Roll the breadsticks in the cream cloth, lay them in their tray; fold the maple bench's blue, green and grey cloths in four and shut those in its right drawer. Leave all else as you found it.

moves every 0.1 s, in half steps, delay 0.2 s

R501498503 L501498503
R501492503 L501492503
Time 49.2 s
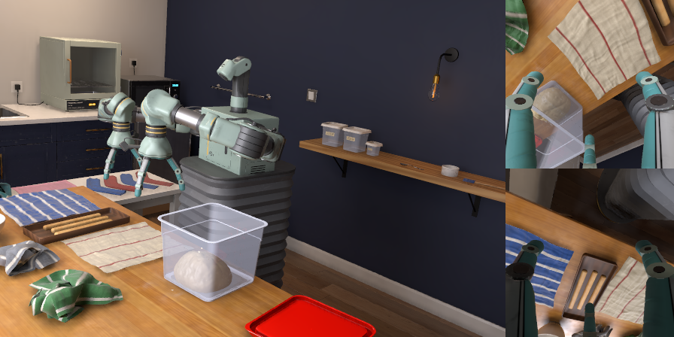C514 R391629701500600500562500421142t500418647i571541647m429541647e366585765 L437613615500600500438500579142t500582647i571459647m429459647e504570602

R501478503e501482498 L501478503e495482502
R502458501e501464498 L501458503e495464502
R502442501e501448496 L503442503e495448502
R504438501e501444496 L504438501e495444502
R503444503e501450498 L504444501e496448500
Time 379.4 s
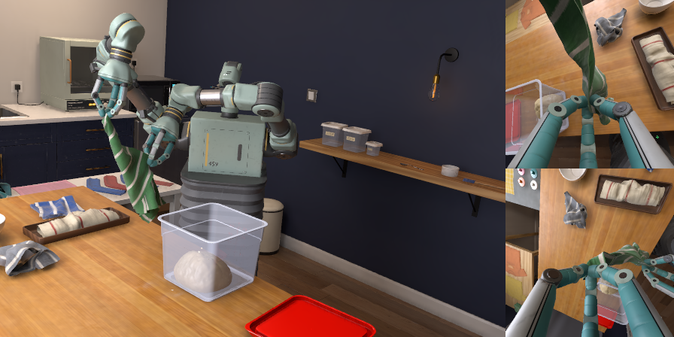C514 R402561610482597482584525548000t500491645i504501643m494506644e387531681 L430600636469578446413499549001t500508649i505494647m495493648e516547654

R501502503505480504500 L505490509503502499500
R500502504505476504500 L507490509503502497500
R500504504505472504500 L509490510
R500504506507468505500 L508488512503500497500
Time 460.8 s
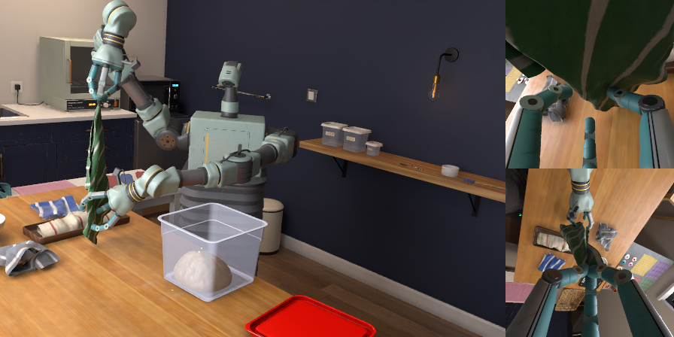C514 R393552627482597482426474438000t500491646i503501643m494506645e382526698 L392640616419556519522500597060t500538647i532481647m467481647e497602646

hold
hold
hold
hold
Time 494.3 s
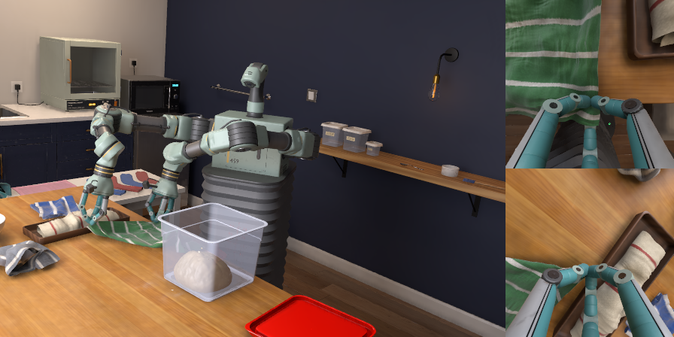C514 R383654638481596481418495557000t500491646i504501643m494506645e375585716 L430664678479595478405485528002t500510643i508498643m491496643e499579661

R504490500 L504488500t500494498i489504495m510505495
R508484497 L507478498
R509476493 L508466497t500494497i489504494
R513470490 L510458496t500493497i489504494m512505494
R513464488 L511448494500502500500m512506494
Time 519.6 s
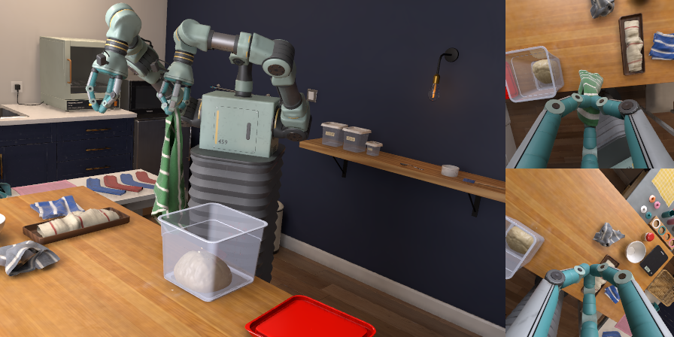C514 R402555596481596479417496556000t500492647i506504646m493503647e413525674 L443561642484597482407491536000t500508644i506500643m492496644e522515656

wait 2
L503496503
R503504508t500503498i497498499m504497498 L502492505500504500500
R503512514503500499500t500499499i501500500m500500499 L504486506498508499500
R503520520503500497500t500495499i505503500m495502500 L503478508499514497500
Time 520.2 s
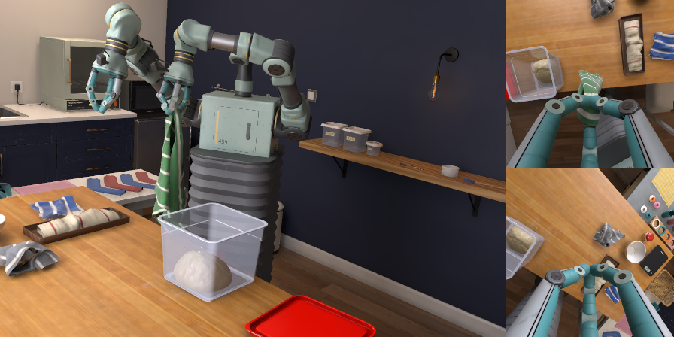C514 R402555596481596479417496556000t500492647i506504646m493503647e413525674 L443561642484597482407491536000t500508644i506500643m492496644e522515656

R503526525504498495500t500495499i506503500m495503500 L503472510499518497500
R503532529506498496500t500494500i507504500m494503500 L500468511497522497500
R503536531506498496500t500495500i506503500m495503500 L499466513498524495500
R505538532509500495500 L501466513498526495500
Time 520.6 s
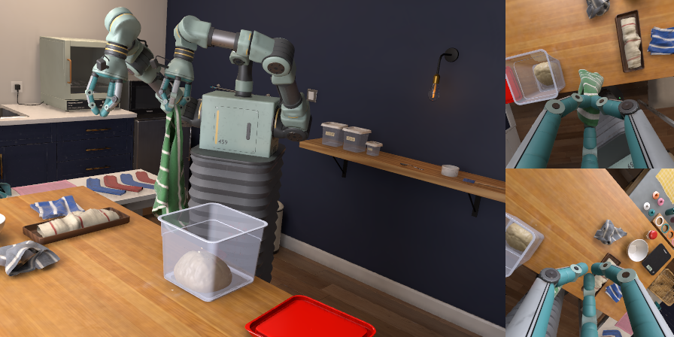C514 R402559599483597481417496556010t500486646i511507646m488506646e407525677 L443558643484597483411493544000t500508644i506500643m492496644e522513658

R505540532509500495500t500497500i503502500m497503500 L502468512498528495500
R507538531509498493500 L502474512498528495500
R507538531509498493500t500498500 L502480512498530495500
R508534529509498493500 L502486512496530494500
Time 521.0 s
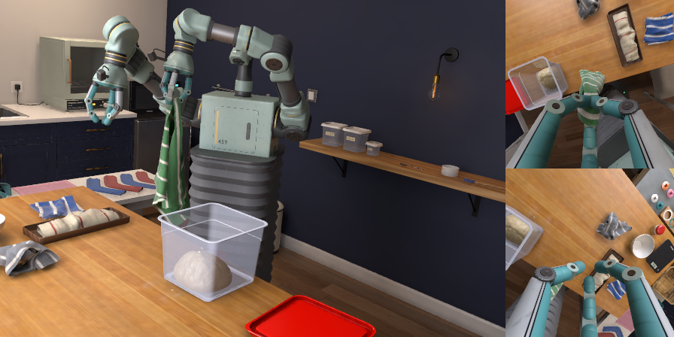C514 R402566604485598485417496555020t500482646i516509646m484509646e400527680 L442553645484597484418496557000t500508644i506499643m492496644e520511661

R510532530509498493500 L502490512496530494500
R512532530510498491500 L501492513496532494500
R513532531513496490500t500499500i501501500m499501500 L501494513496536494500
R513532531515496489500 L501496513494538493500
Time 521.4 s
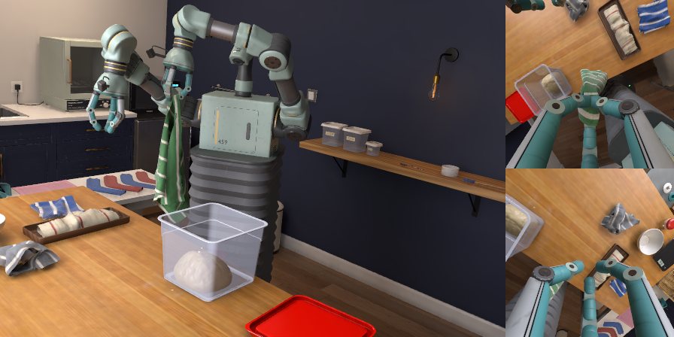C514 R403572608490599490416496554021t500481646i516509646m484509646e396529682 L442551646485598485429500570000t500508644i506499643m492495644e519510662

R513534531515496489500t500498500i502501500m499501500 L501496513494540493500
R515534532515496489500 L503496514494542493500
R515534532516496487500m499501500 L503496514494544493500
R517534533516494487500 L501496513494546493500
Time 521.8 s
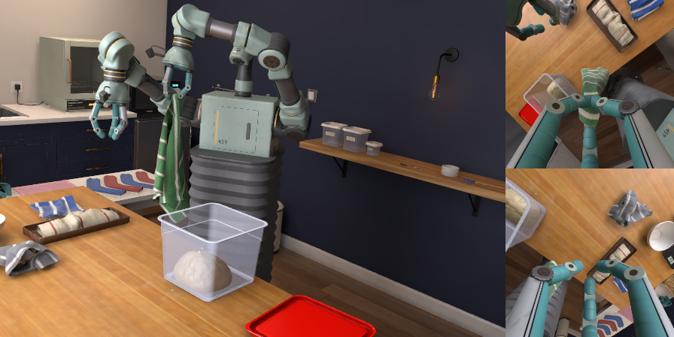C514 R405578613496600498414497552024t500479646i518510646m483510646e393532682 L441551648485598485446505584000t500508644i506499643m492495644e519510663

R516536534519494486500t500499500i501500500m498501500 L500496515495548491500
R518536535519494486500 L500496515495548491500
R518534535519494484500t500498500i502501500 L501496513495550491500
R518534535519494484500 L501496513494550493500
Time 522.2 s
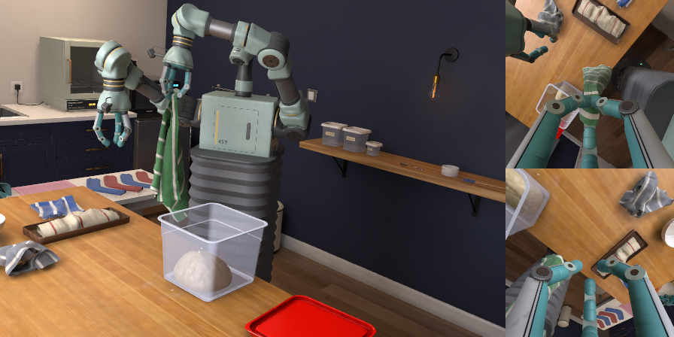C514 R407584618503600508413499549027t500478646i518511646m481511646e390535682 L441551650486598486470509595000t500508644i506499643m492495644e518510664

R519534533519492484500m499500500 L501496513492550493500
R519534533519492484500 L501498513492550493500
R521532534517494483500t500499500i501501500m499501500 L501498513492550493500
R519534533517494483500 L501498513494548493500
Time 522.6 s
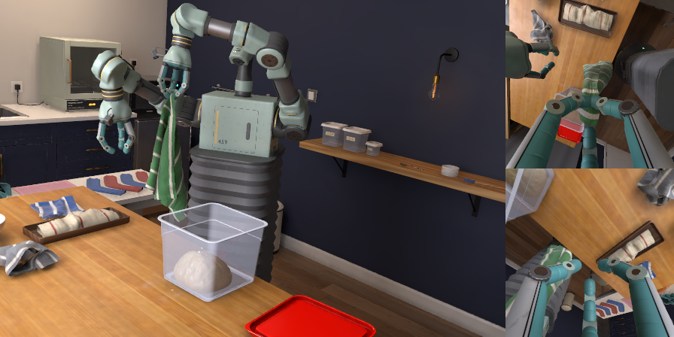C514 R410590623511597519411501545030t500477646i520511646m480511646e388538681 L441550652486598486498514599000t500508644i506499643m492495644e517509664

R519532533517494483500t500499500m499501500 L501496513494548493500
R520530532517494483500 L501496513495548491500
R520530532517494483500t500499500i501501500m498501500 L501496513495546491500
R519528529517494485500 L503498514496544494500
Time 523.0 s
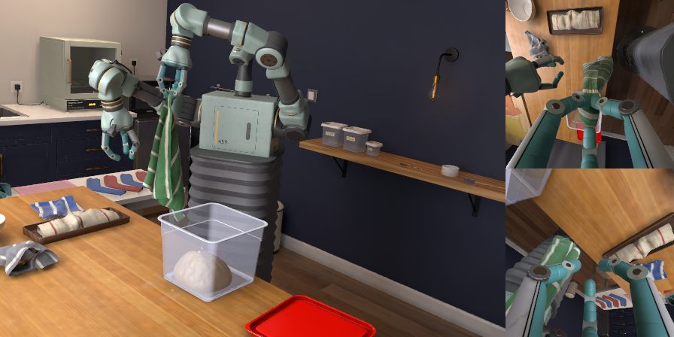C514 R412595629519594529410505542032t500476646i521512646m479512646e386543681 L440550653487598487525516595000t500508644i506499643m492495644e517509665

R517528528515494484500t500498500i502501500 L504498512496542494500
R516524526514494486500 L502498512496540494500
R516522526514496486500m499500500 L503496510496538494500
R516520526511496487500 L500496511495534496500
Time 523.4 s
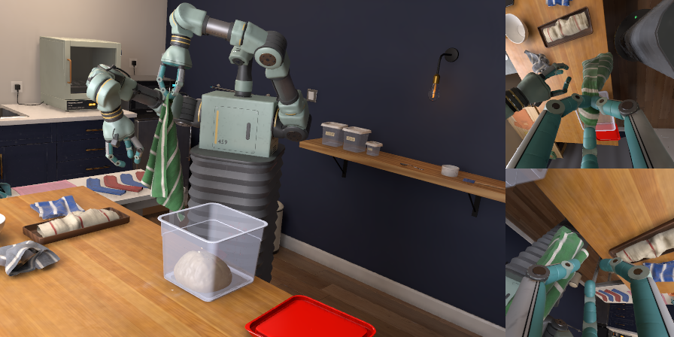C514 R415600633526589538409509540035t500474646i522513646m478513646e385547680 L440550655487598487548517586000t500508644i506499643m492495644e516509665

R515520523511496487500t500499500i501500500m499501500 L503496510497532497500
R513518520509496488500 L503498510497528497500
R512516518508496490500t500498500i501501500m499501500 L503498508497526497500
R511512515507498492500 L504498506497522497500
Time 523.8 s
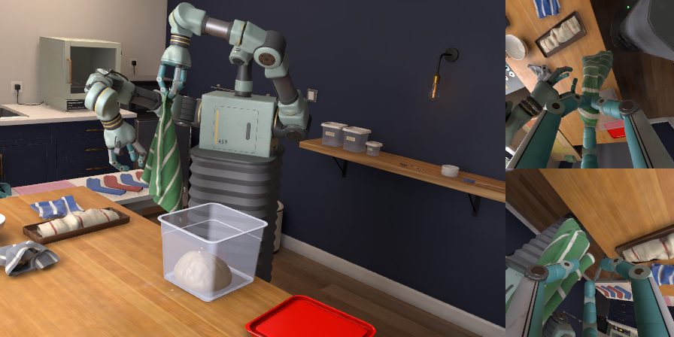C514 R417603637531584545409513539037t500473646i523513646m477514647e383550680 L440550656488598488563517575000t500508644i506499643m492495644e516509666

R510510513507498494500m499500500 L502496505499518497500
R507506509 Lm512507493
hold
hold
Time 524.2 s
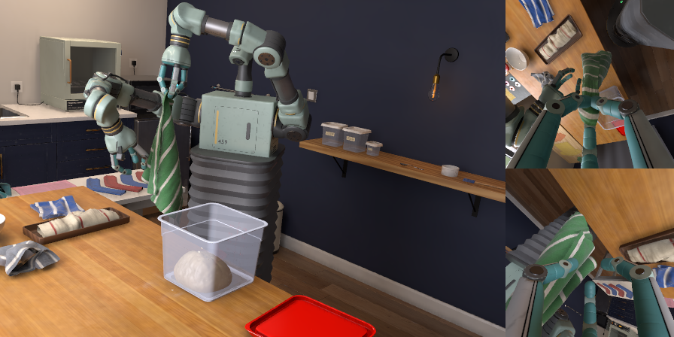C514 R418606639534581548409515538039t500472646i524514646m476514647e383552679 L439550657488599488571517568000t500508644i506499643m492495644e515509666

L505498504
hold
hold
hold
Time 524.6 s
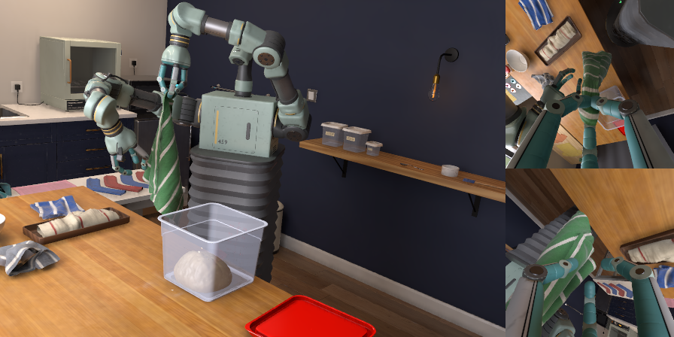C514 R418606639534581548409515538040t500472646i524514646m476514647e383553679 L439550657488599488572516568000t500508644i506499643m492495644e515509666

L504498501
R505498504
hold
hold
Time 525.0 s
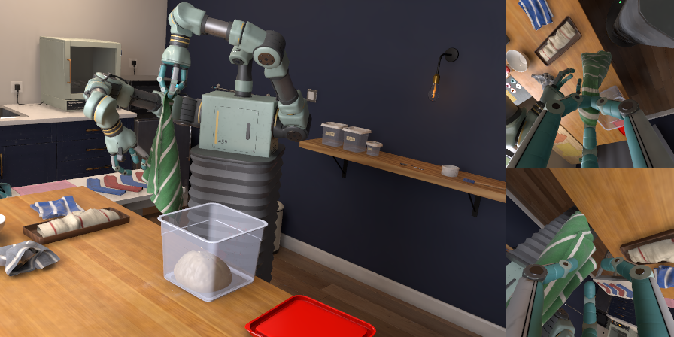C514 R418606639534581548409515538040t500472646i524514646m476514647e383553679 L439550657488599488572517568000t500508644i506499643m492495644e515509666

hold
hold
hold
R503496503
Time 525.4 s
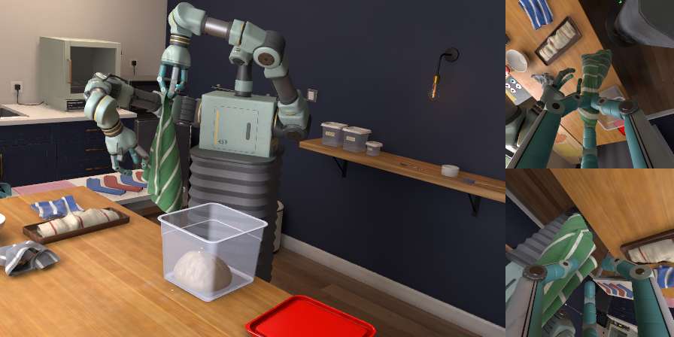C514 R418606639534581548409515538040t500472646i524514646m476514647e383553680 L439550657488599488572517568000t500508644i506499643m492495644e515509666

hold
hold
hold
hold
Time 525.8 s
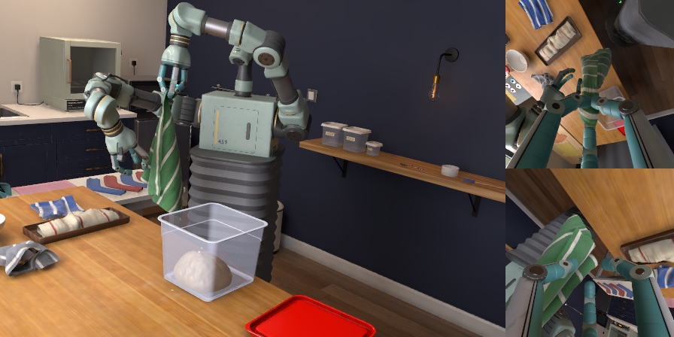C514 R418606639534581548409515538040t500472646i524514646m476514647e383553680 L439550657488599488572516568000t500508644i506499643m492495644e515509666

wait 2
R509500499499494497500i501500500
R512504496497488497500t500499500m499501500
R518508492498480495500
R522510487497474492500i501501500m499501500
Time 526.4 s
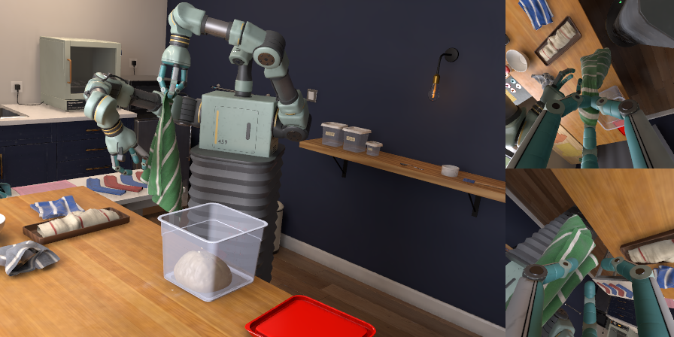C514 R419606639533581549408516536040t500472646i524514646m476514647e383553679 L439550657488599488572517568000t500508644i506499643m492495644e515509666

R526512484497468490500
R529512481496464488500t500499500i501501500m499500500
R532514480497462486500
R532516478496460483500t500498500i501500500m499501500
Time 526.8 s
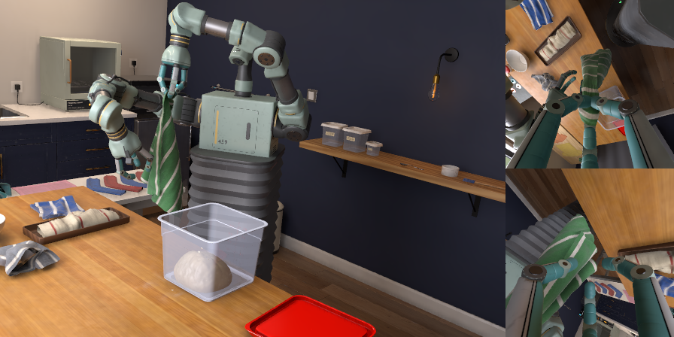C514 R422608636529580553404522520042t500471646i525515646m475515647e389553674 L439550657488599488572517568000t500508644i506499643m492495644e515509666

R534518479497458481500
R535518477497456481500i501500500m499501500
R534518479498458482500
R534520479498458482500t500499500i502501500m499500500
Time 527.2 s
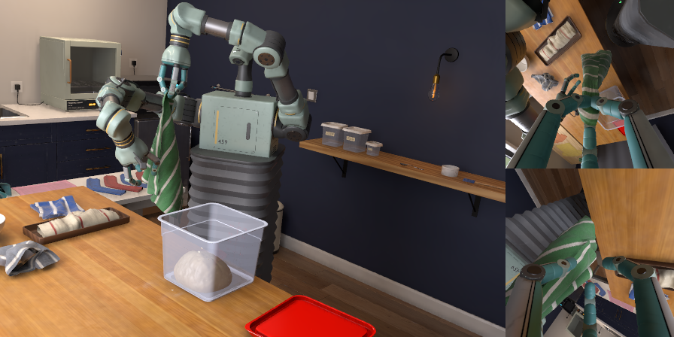C514 R426611632524578558405531498045t500469646i526515646m474516647e398554667 L439550657488599488572516568000t500508644i506499643m492495644e515509666

R533522483500462483500i501501500
R532522485500464483500i501501500m499500500
R529520488500470485500
R525520491501474487500t500499500i501501500m499501500
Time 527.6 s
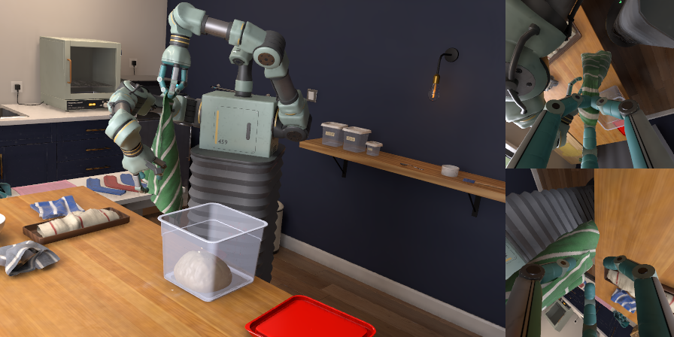C514 R431615629518576563411540478047t500468646i527516646m473516647e410557661 L439550657488599488572517568000t500508644i506499643m492495644e515509666

R520520497500480489500m499501500
R518522503500486494500i501500500
R515522510
R512524518
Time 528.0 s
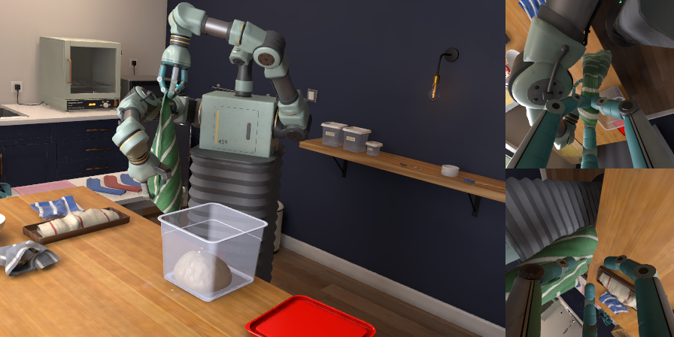C514 R434618627515574565418546467049t500467646i528517647m472516647e416560658 L439550657488599488572517568000t500508644i506499643m492495644e515509666

R510526523
R510526530
R511526532
R511524532
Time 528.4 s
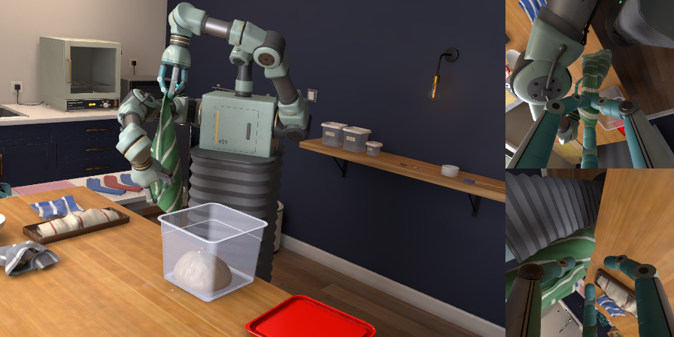C514 R435623629515574565418546466049t500467646i529516647m472517647e413562659 L439550657488599488572517568000t500508644i506499643m492495644e515509666

R510520528
R508516523
R509508516
hold
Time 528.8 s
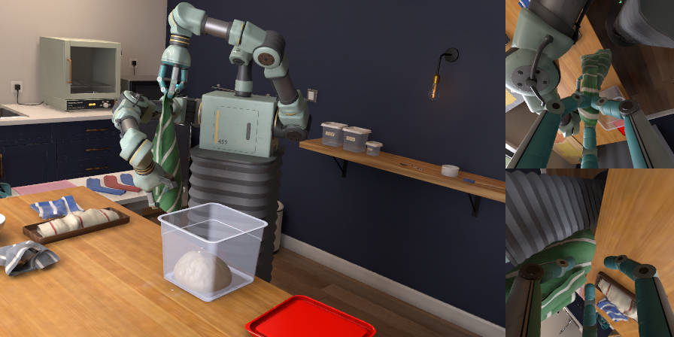C514 R437627633515574565418546466049t500467646i529516647m472517647e408564661 L439550657488599488572517568000t500508644i506499643m492495644e515509666

R504500506
hold
hold
hold
hold
